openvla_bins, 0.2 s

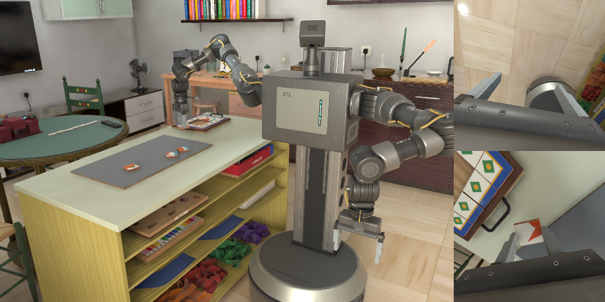R -234 -142 2049, 3 94 34, 44 30 -85, 49. L 385 300 1152, 3 94 35, -83 -17 54, 110. Base. Camera 1375, -3 -94 -34

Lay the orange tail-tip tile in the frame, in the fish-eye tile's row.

137 115 164 127 101 116 91 128 128 128 128 128 128 255 128 128 128
